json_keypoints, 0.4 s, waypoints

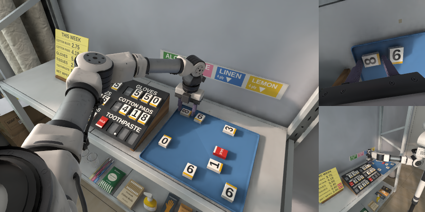R 859 29 27, 0 0 -100, 0 -100 0, 54. Base. Camera 277 -149 567, 66 36 -66, 50 -87 2
{"arm": {"points": [859.0, 28.2, 147.1, 858.7, 65.6, 27.3, 858.9, -8.4, 27.0]}, "base": [0.0, 0.0, 0.000]}

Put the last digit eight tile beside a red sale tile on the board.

{"arm": {"points": [859.1, 28.1, 146.6, 858.9, 57.9, 26.7, 859.0, -1.0, 26.6]}, "base": [0.0, 0.1, 0.000]}
